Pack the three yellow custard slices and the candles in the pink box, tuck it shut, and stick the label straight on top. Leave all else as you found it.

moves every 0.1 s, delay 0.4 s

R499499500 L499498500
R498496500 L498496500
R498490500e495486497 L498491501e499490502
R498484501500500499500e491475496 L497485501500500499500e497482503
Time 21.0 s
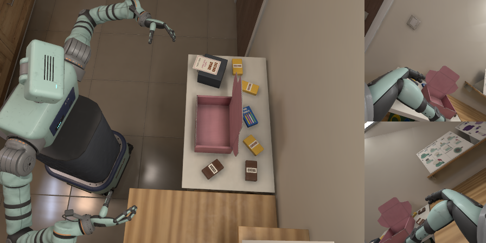C568 R453759283551512585586491449080t513490603i518589604m503590605e352802254 L481757446520512403402499479081t513510603i518411604m503411605e387789501

R497479501e491469498 L496479501e497476504
R497475501e493467498 L497476501e499473505
R498471500e495464497 L499472500e501469506
R499476500500500500500e495468499 L500475500e500472505
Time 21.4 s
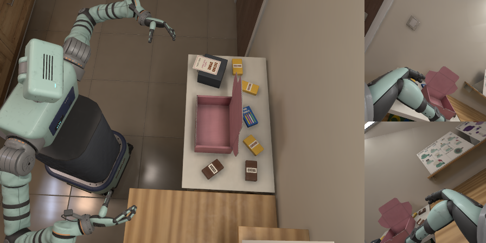C568 R453756283551512585586491449080t513490603i518589604m503590605e351800253 L481754446520512403402499479081t513510603i518411604m503411605e387787501

R500478500e496471500 L500477500500500500500e500474504
R499480499e496474501 L499480500e499476503
R499480500e496475501 L499480500e499477503
R499479500e497474501 L499479500e499476503
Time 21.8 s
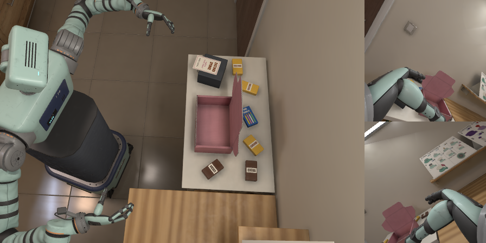C568 R452745283551511585586490450080t513490603i518589604m503590605e348785252 L480743447520512403402500480081t513510603i518411604m503411605e386776503

R499479500e497473501 L499479500e499475503
R499480500e497474501 L499479500e500475503
R499480500e498475501 L499479500e500476503
R500480499e498475501 L500480500e500477502
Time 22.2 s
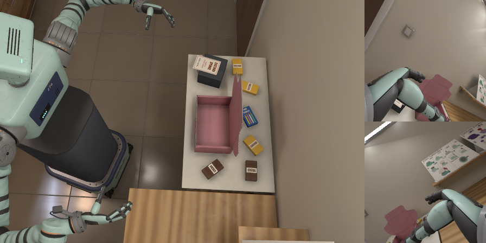C568 R452736283551511585586490450080t513490603i518589604m503590605e346773252 L480734446520512403402500480081t513510603i518411604m503411605e386765505

R500479499e498474501 L500479500e500477502
R499478500e498474501 L499478500e500476502
R499479500e498473500 L499478500e500475503
R500480500e498474500 L500480500e500476502
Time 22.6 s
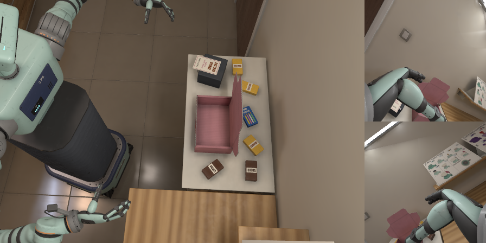C568 R452727283551511585586490450080t513490603i518589604m503590605e345761253 L480725446520512403402500480081t513510603i518411604m503411605e386754506

R500483500500500501500e498477501 L500483499e500479501
R500488499e497480502 L500487499500500501500e499483500
Re497487500 Le499490500
hold
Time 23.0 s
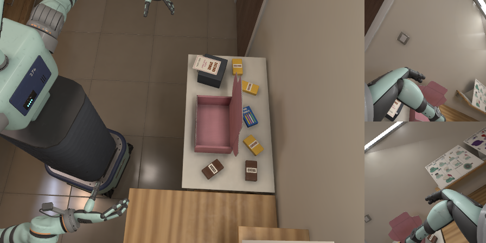C568 R452717283551511585586490450080t513490603i518589604m503590605e344747253 L481715446520512403402500480081t513510603i518411604m503411605e386741507

hold
hold
L499497500
hold
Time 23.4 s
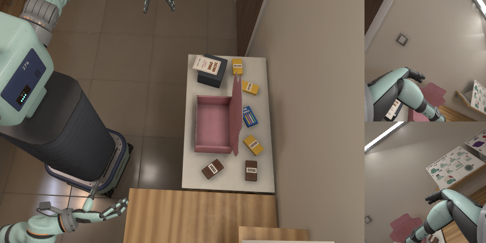C568 R453715283551512585586491450080t513490603i518589604m503590605e343741253 L481713446520512403402499480081t513510603i518411604m503411605e386736507

R498497501501500500500
R499494502506500500500
R499489505515498500500e502503501
R499483507526496501500e503504502
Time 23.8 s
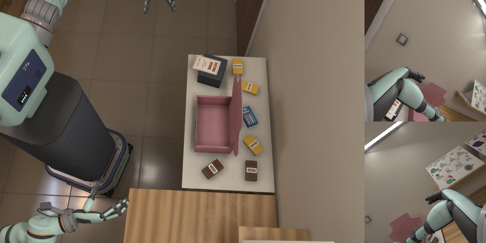C568 R453715283551512585586491450080t513490603i518589604m503590605e343741253 L481713446520512403402499480081t513510603i518411604m503411605e386736508

R498477507537495502500e504507504
R498473505548493503500e505510505
R499473500558490505500e507512506
R500475493566488507500e508514508
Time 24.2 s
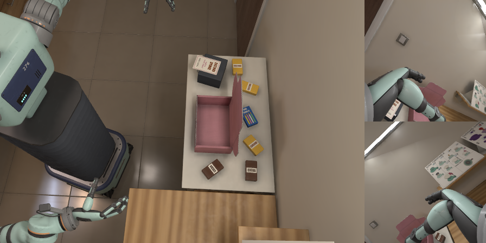C568 R453711285549498587587500451080t513490603i518589604m503590605e343742254 L481712446520512403402499480081t513510603i518411604m503411605e386736508

R503481486573485510500e509515510
R507492480579482512500
R511506477584480514500
R515523480587479515500
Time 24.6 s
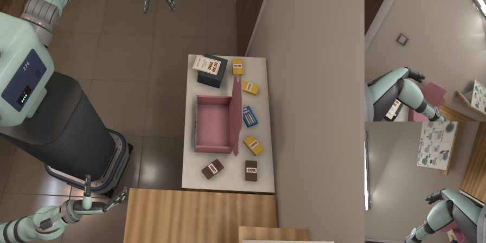C568 R453699285542438566590537477080t513490603i518589604m503590605e345746255 L481712446520512403402499480081t513510603i518411604m503411605e386736508

R518538488588479517500
R518549500587479519500e509514512
R515561510583483521500e506513511
R509576513574492526500e502514512
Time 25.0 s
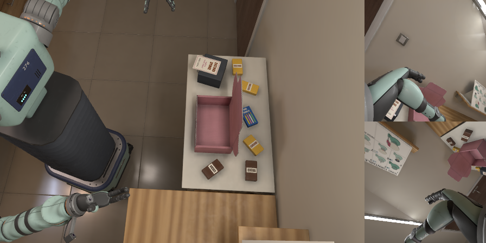C568 R458698273552418478577534555080t513490603i518589604m503590605e349752260 L481712446520512403402499480081t513510603i518411604m503411605e386736508

R499588514563498531500e496514513
R489588518553501533500e493513512
R482577524544502531500e494512511
R479564527537502528500
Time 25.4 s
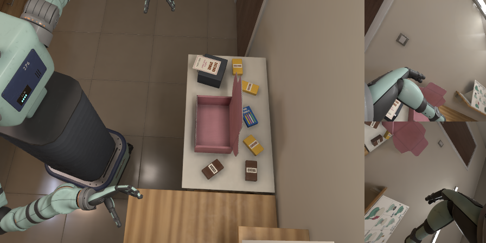C568 R466726273578505438559461571080t513490603i518589604m503590605e353760267 L481712446520512403402499480081t513510603i518411604m503411605e386736508

R479549526529502524500
R481533522521501519500
R486520515514501513500e498504504
R491510507507500507500e499503504
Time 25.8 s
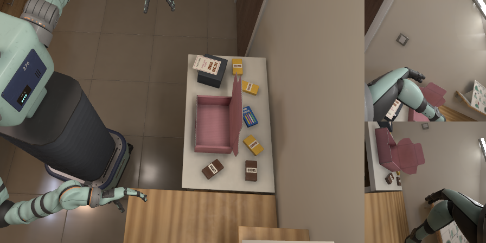C568 R461765283557577470582453534080t513490603i518589604m503590605e351767273 L481712446520512403402499480081t513510603i518411604m503411605e386736508

R496502502
R499498500501500500500
hold
R499498499500500500500
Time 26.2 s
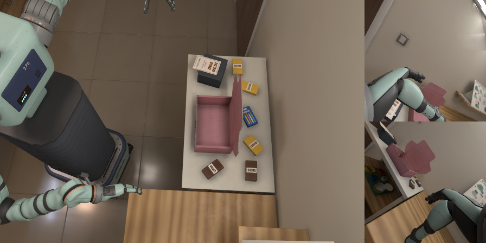C568 R453780292535594493592467521080t513490603i518589604m503590605e349769275 L481712446520512403402499480081t513510603i518411604m503411605e386736508

B501501499
B504506492
B511515481
B518524469
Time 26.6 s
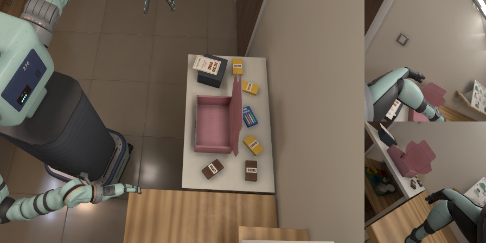C568 R453780293534594495592468520080t513490603i518589604m503590605e349770276 L481712446520512403402499480081t513510603i518411604m503411605e386736508

B524531459
B530538450
B535543442
B538547436
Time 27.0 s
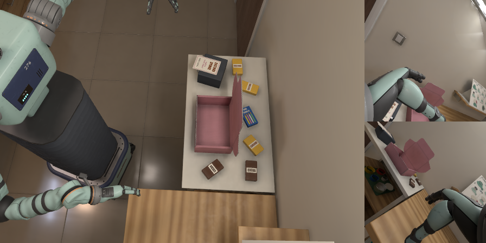C568 R452780290534594493593467515080t513490603i518589604m503590605e349770280 L489711442515512402401500485081t513510603i518411604m503411605e399736510

B541549433
B542550432
B540549433
B538547437
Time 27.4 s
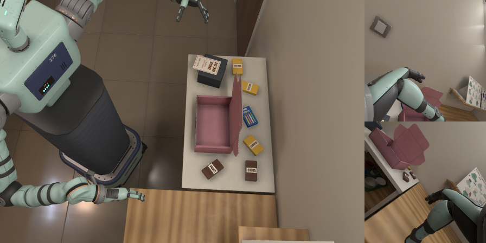C568 R457780288532594488595468502080t513490603i518589604m503590605e351770290 L515712433500512401400499500081t513510603i518411604m503411605e428736512

B535543442
B530538450
B524531459
B518523469
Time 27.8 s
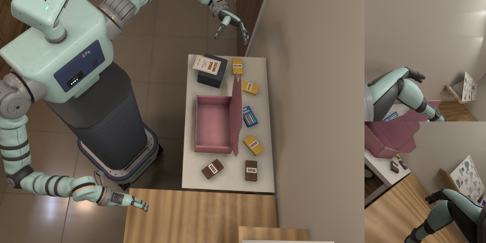C568 R460780281528594482593468482080t513490603i518589604m503590605e357770305 L548713411480512403402499520081t513510603i518411604m503411605e478736506

B511514480
B504506492
hold
hold
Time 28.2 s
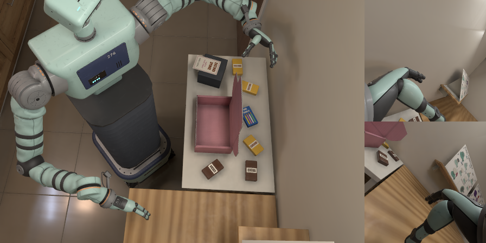C568 R462780276525594478590468469080t513490603i518589604m503590605e363770316 L568713392466512407406499534081t513510603i518411604m503411605e515736496

hold
hold
hold
hold
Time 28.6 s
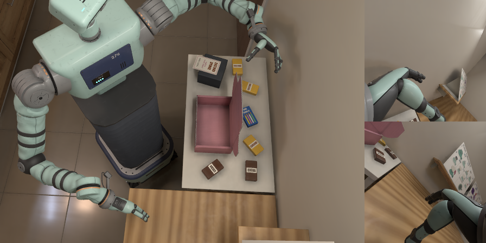C568 R461780276525594477589468466080t513490603i518589604m503590605e365770319 L569712389463512408407499537081t513510603i518411604m503411605e523736493

hold
hold
L505510500509503491500t500498501i500502501m500503500
L514523500518506483500t500492501i500508501m500508500
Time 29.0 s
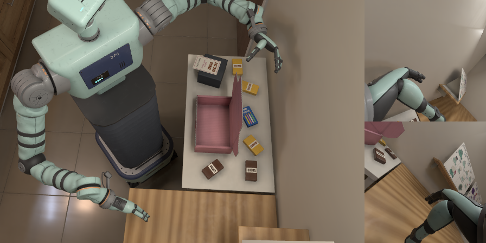C568 R462780276525594477589468467080t513490603i518589604m503590605e365770318 L570713389464512408407499537081t513510603i518411604m503411605e523736492

L516527500521507480500t500494501i500506501m500501500
L514526500521507478500t500482503i500512502m500507500
L511524500520508478500t500496500i500502500m500503500
L509524500519508478500i500503500m500505500
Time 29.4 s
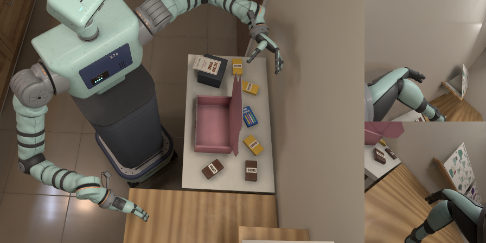C568 R461780276525594477589468467080t513490603i518589604m503590605e365770318 L572716389462524411408504540081t513509604i518412605m503412605e524736492

L507523500519509477500t500501500
L506523499518511477500t501482500i500512501m500508500
R499499500 L504523499517512477500t500498500i500501500m500501500
L503522499516512477500t500486499i500508500m500505500
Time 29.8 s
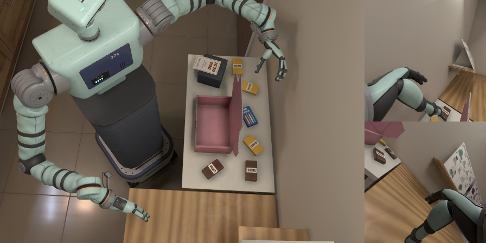C568 R462780276525594477589468467080t513490603i518589604m503590605e365770318 L578730389467561428418518554065t513497606i518422606m503418605e530733488

L501521500515513477500t499511499i500494499m500498500
L499520500514515478500i500495499
L498520500513516478500t500511499
L497521500511517478500
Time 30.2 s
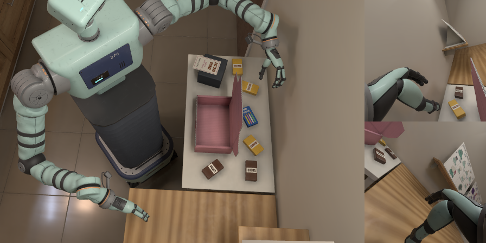C568 R462780276525594477589468467080t513490603i518589604m503590605e365770318 L582742390483586453437527572053t513491606i518427607m504423605e533731485

L496522500510519479500
L496522499510520480500
L495522499508522481500
L495523499507524482500
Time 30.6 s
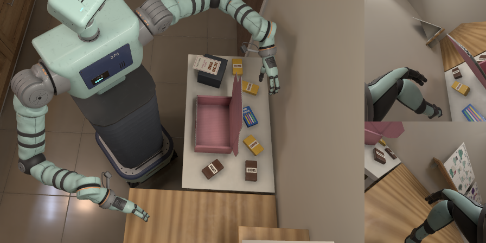C568 R462780276525594477589468467080t513490603i518589604m503590605e365770318 L583753390506596473466527590065t513499605i518422605m504422605e535732483

L495523498505525484500
L494523498504527486500e497519490
L494524498503528489500e498519487
L494524497502529491500
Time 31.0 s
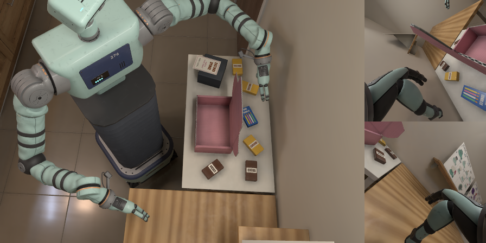C568 R462780276525594477589468467080t513490603i518589604m503590605e365770318 L582763390528594480504519598066t513500604i518422605m504422605e533738481

L494525496502529491500
L495526496501529492500
L494528495501530493500
L494531495502529493500
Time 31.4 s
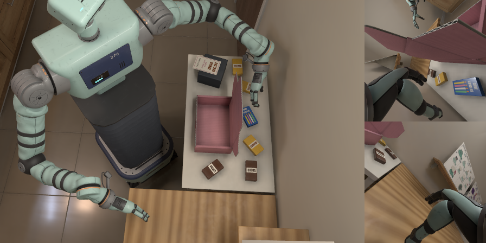C568 R462780276525594477589468467080t513490603i518589604m503590605e365770318 L580774388536589471546510588066t513500604i518422605m504421605e532746476

L496532496502523494500
L496530497501516496500
L497518499501508497500
hold
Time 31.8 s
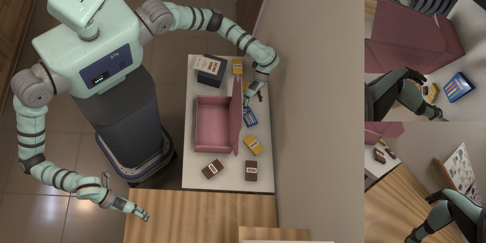C568 R462780276525594477589468467080t513490603i518589604m503590605e365770319 L578787386530585457581501558066t513500604i518422605m504421605e534751468

hold
hold
hold
hold
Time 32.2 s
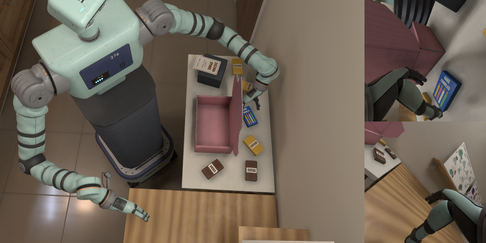C568 R462780276525594477589468467080t513490603i518589604m503590605e365770319 L577798384525585453591495541066t513500604i518422605m504421605e535755461

hold
L499497501
hold
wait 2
L499509499t500495500i500505500m500505500
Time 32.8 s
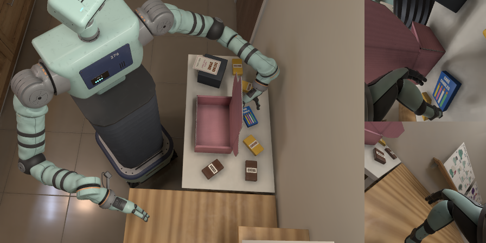C568 R462780276525594477589468467080t513490603i518589604m503590605e365770319 L577798384525585453591495541066t513500604i518422605m504421605e535755461

L499520499
L499521500t500495500i500505500m500505500
L499517500500499500500t500495500i500505500m500505500
L499509500t500495500i500505500m500505500
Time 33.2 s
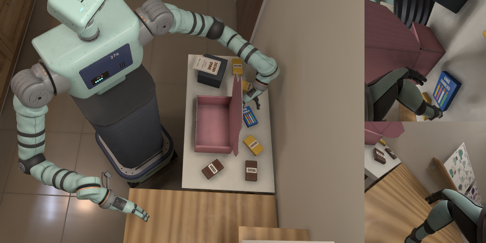C568 R461780276525594477589468467080t513490603i518589604m503590605e365770319 L577798385526585453591495541066t513500604i518422605m504422605e535755461

L499502500t500495500i500505500m500505500
Lt500495500i500505500m500505500
Lt499500500i500505500m500505500
Lt500498500i500501500m500501500
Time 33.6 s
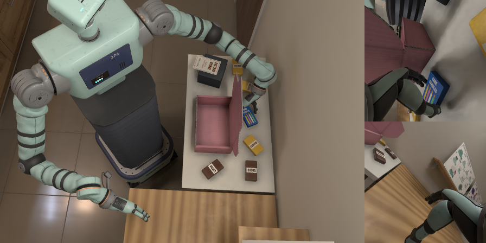C568 R462780276525594477589468467080t513490603i518589604m503590605e365770319 L577808384525585453591496542053t513494604i518428605m504428605e533759458

Lt500493500i500503500
L499496500t501487499i500504499m500501499
L500484500499499500500t501487499i500506499m500503499
L500470498499497499500i500508499m500505499
L501456494500494498500
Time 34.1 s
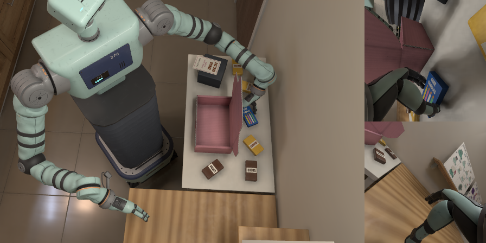C568 R461780276525594477589468467080t513490603i518589604m503590605e365770319 L577808384526585454591495542048t513493604i518432605m504432606e533759457

L503447491499490499500t500489499i499510499
L503442488498488499500
L503441486498486498500e511481505
L502441484498484498500e511480503
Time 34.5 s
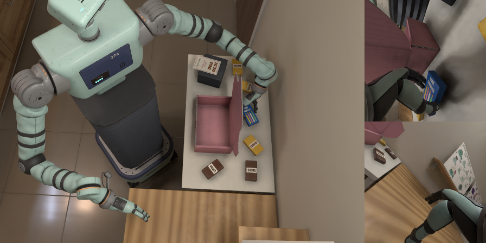C568 R462780276525594477589468467080t513490603i518589604m503590605e365770319 L578799383528584454589495545044t513489604i518432605m503434605e535755461

L501441484498483498500e513477501
L499441483498482498500
L497441482497482498500
L493441482497481499500
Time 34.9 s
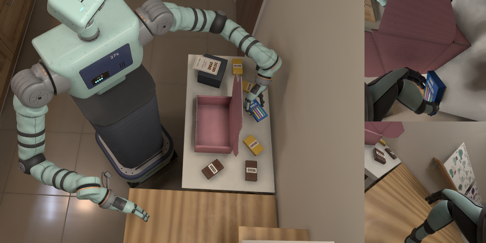C568 R462780276525594477589468467080t513490603i518589604m503590605e365770319 L579777379537583458580494559044t512489605i518432605m503434605e538748464

L488442482497480500500e514466491
L482446483496480501500e512467490
L476449484496481501500e511464488
L469457485497482502500e510464485
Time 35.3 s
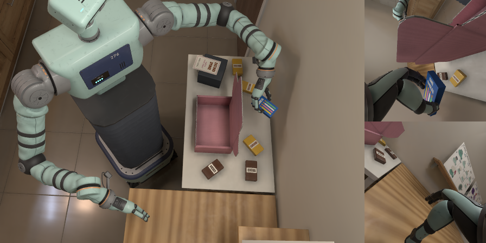C568 R462780276525594477589468467080t513490603i518589604m503590605e365770318 L580748370552580470558493581044t512489605i518432605m503434605e547732463

L463465487497483503500e509469481
L456477490498485505500e508477479
L450489491500487507500t502489499
L448504494502489508500
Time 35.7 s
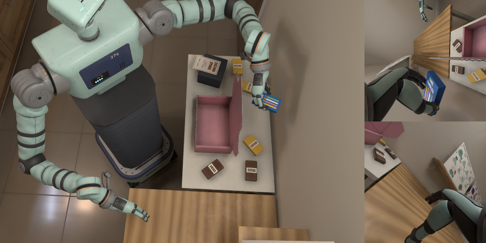C568 R462780276525594477589468467080t513490603i518589604m503590605e365769319 L573728364558579481534497594044t512489605i518432605m503434605e551720459

L448519497503492508500
L455533500503495507500
L465544502503497506500
L477552502502498504500e500530489
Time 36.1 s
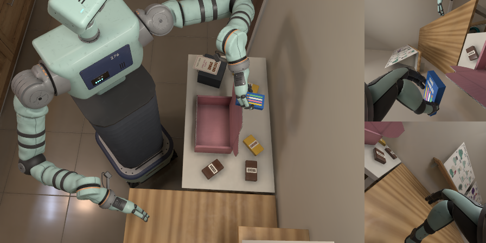C568 R461780276525594477589468466080t513490603i518589604m503590605e365770318 L555718359556583494511500599044t512489605i518432605m503434605e554707449

L488557503e497541498
L496558503501500500500e494544505
L501558503500500498500
L504558503499500496500
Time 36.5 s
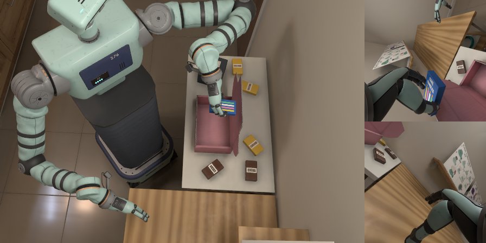C568 R461780276525594477589468467080t513490603i518589604m503590605e365770318 L535733359548588503502496600044t513489605i518432605m503434605e556709440

L507558503499500496500
L508553502499500497500
L507545502499501497500
L505526502
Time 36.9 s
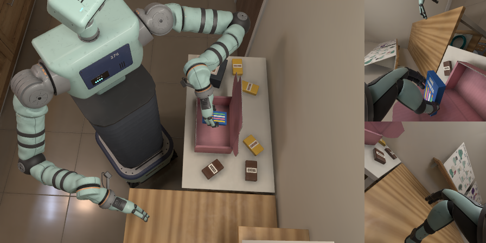C568 R461780276525594477589468467080t513490603i518589604m503590605e365769319 L533759359548587504501495600044t513489605i518432605m503434605e553727441

L502508501500500499500
Lt500488498
hold
L499500501
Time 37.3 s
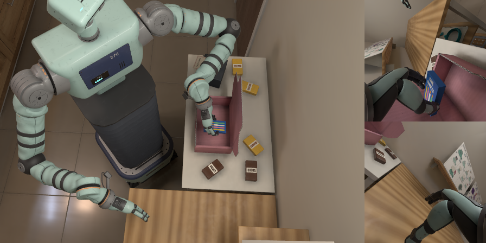C568 R461780276525594477589468467080t513490603i518589604m503590605e365770319 L536784360553585503501496600044t513489605i518432605m503434605e547742448

L499513500
L499526500
L500532500
L500533500
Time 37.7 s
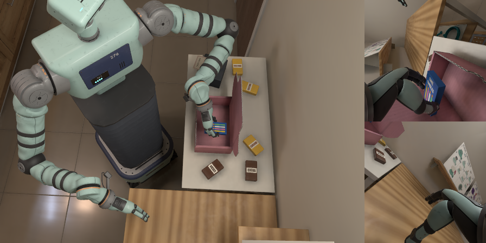C568 R461780276525594477589468467080t513490603i518589604m503590605e365769319 L537785360553585503501496600044t513489604i518432605m503434605e547742448

L499528501
L499521501
L499513501e499503498
L499507501e500501498
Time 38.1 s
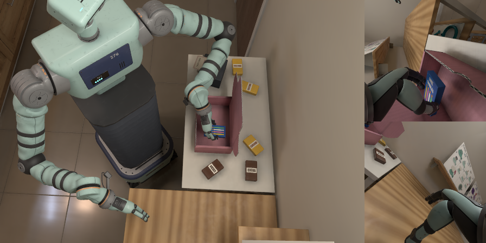C568 R461780276525594477589468467080t513490603i518589604m503590605e365770319 L537795360553585503501496600044t513489604i518432605m503434605e544748448

hold
hold
hold
Lt500494500i500504500m500501500
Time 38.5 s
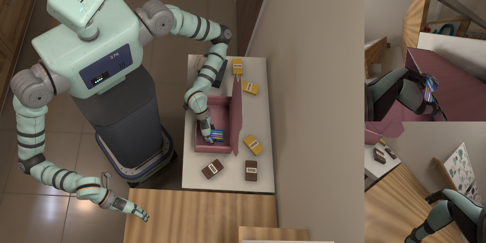C568 R461780276525594477589468467080t513490603i518589604m503590605e365770319 L537805360553585503501496600044t513489604i518432605m503434605e542752449

L500498501t501500500i500501500m500501500
L500497501t500501500i500499500m500499500
L499495500t500502500i500498500m500498500
L499484500500502500500t500502500i500498500m500497500
L498470499500505500500t500503500i500497500m500496500
